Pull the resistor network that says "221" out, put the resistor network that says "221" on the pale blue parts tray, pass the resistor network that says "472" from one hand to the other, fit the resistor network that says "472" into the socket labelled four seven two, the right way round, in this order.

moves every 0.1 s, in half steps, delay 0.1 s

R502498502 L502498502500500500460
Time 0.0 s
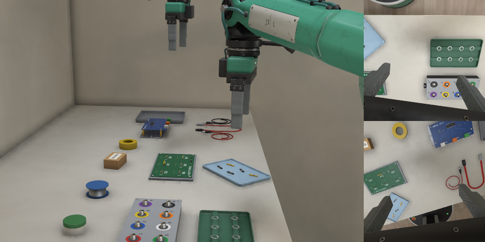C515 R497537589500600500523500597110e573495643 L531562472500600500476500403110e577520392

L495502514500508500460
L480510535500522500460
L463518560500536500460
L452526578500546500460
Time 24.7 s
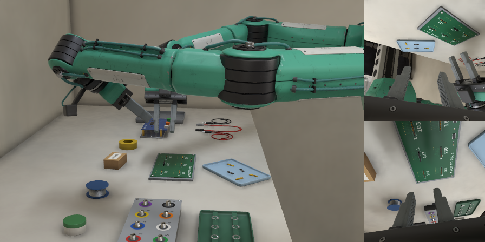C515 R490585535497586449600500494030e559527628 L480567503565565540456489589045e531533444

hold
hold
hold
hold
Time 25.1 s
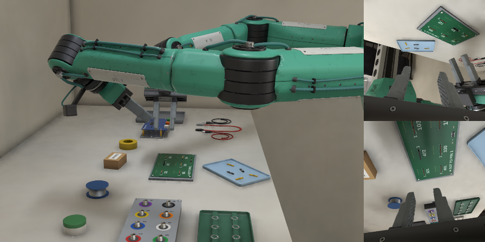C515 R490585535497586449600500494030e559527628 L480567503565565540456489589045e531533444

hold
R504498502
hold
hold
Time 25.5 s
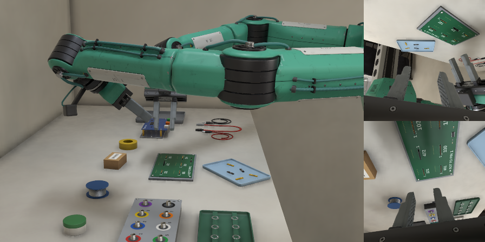C515 R490585535497586449600500494030e559527629 L480567503565565540456489589045e531533444

hold
hold
hold
hold
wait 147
done
